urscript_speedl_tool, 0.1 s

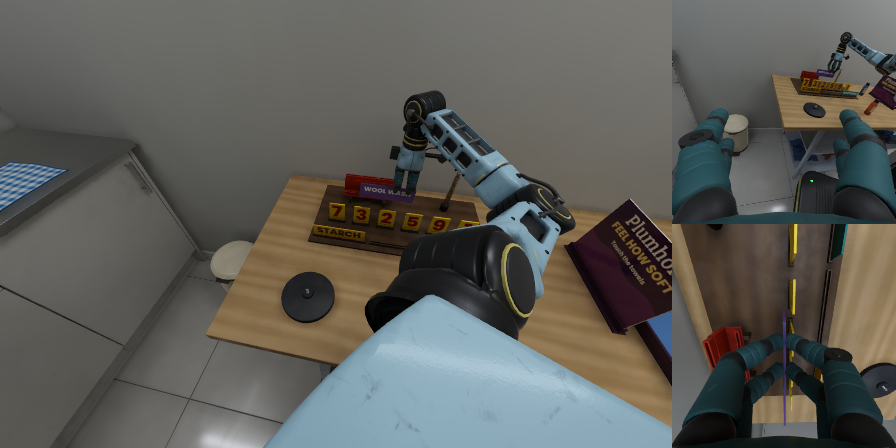R 191 441 548, -2 100 -1, -20 -2 -98, 0, tips 19 -6 130, 19 7 130, -19 7 130, -19 -6 130. L -480 312 -54, 40 26 88, 91 -18 -36, 112, tips 19 66 131, 19 -66 131, -19 -66 131, -19 66 131. Base. Head -54 47. Camera 1426, 0 73 68, 100 0 0

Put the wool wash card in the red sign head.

speedl(in_tool([-0.115, -0.179, 0.030, -0.01, -0.06, -0.02]), a=5) # right
rq_move(255) # right
set_thumb([0.000, 0.000, 0.000]) # right
set_index([0.000, 0.000, 0.000]) # right
set_middle([0.000, 0.000, 0.000]) # right
set_ring([0.000, 0.000, 0.000]) # right
speedl(in_tool([0.000, 0.000, 0.000, 0.00, 0.00, 0.00]), a=5) # left
rq_move(0) # left
set_thumb([0.000, 0.000, 0.000]) # left
set_index([0.000, 0.000, 0.000]) # left
set_middle([0.000, 0.000, 0.000]) # left
set_ring([0.000, 0.000, 0.000]) # left
set_base([0.000, 0.000, 0.00])
set_head([0.00, 0.00])
